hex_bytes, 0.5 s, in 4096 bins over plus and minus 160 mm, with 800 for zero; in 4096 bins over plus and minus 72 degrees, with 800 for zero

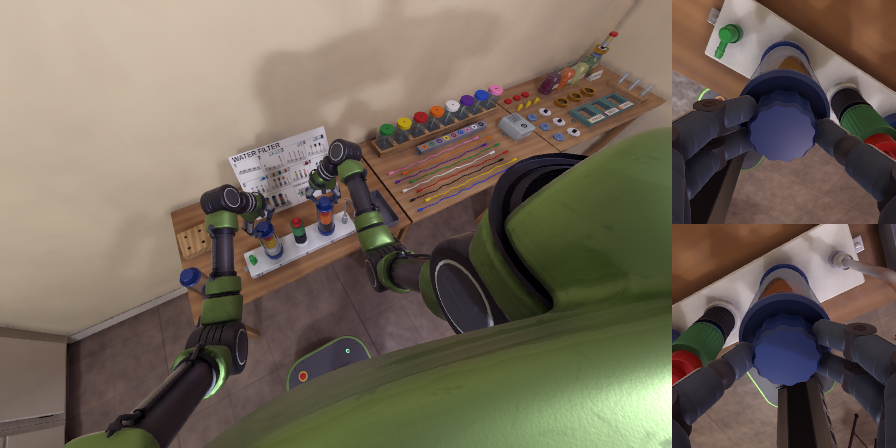R -42 757 535, 1 100 0, 99 -1 10, 35, tips 0 -26 144, 12 26 146, -12 27 146. L -251 757 428, -1 100 -1, 61 1 79, 35, tips 0 27 144, 12 -25 146, -12 -26 146. Base. Camera 1009, 0 87 50, 100 0 0

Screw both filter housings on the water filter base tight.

81580380680C804D41D698007C680E80083781280082E80E7E77FE8077F880BD3DD6180083781B8007DB81A8007DB80E800800800
